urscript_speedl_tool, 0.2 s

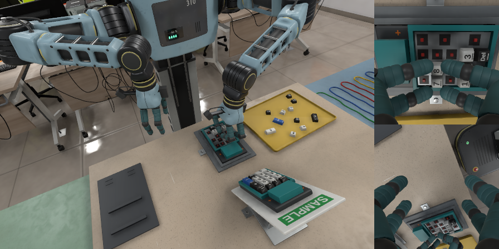R -146 408 425, 0 100 0, 4 0 100, 70, tips 19 -43 131, 19 43 131, -19 43 131, -19 -43 131. L 65 505 421, -16 98 -7, -38 0 93, 7, tips 19 12 109, 19 -11 109, -19 -12 109, -19 12 109. Base. Camera 543, -9 72 69, 99 13 0

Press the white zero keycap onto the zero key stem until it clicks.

speedl(in_tool([0.000, 0.000, 0.000, 0.00, 0.00, 0.00]), a=5) # right
rq_move(95) # right
set_thumb([0.000, 0.000, 0.000]) # right
set_index([0.000, 0.000, 0.000]) # right
set_middle([0.000, 0.000, 0.000]) # right
set_ring([0.000, 0.000, 0.000]) # right
speedl(in_tool([-0.124, -0.032, -0.034, -0.02, -0.01, 0.11]), a=5) # left
rq_move(218) # left
set_thumb([0.000, 0.000, 0.000]) # left
set_index([0.000, -0.001, -0.005]) # left
set_middle([0.000, 0.000, 0.000]) # left
set_ring([0.000, 0.005, -0.003]) # left
set_base([0.000, 0.000, 0.00])
